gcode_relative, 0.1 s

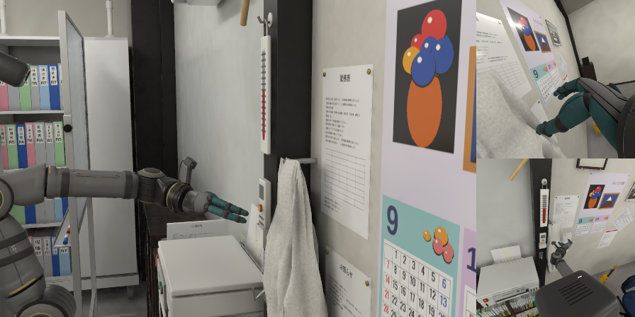R 442 -69 412, 92 -16 -36, -11 -98 16, 64, tips 13 3 105, 18 78 106, 3 81 105. Camera 219 -1011 662, 23 96 -14, 97 -23 -1

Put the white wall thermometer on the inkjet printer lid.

G91 G1 X1.2 Y12.3 Z18.2 A0.8 B-3.4 C0.8 S65.1
M100 (thumb) -0.4 -9.2 -0.1
M100 (index) 0.1 6.8 -0.4
M100 (middle) 0.0 1.5 0.0
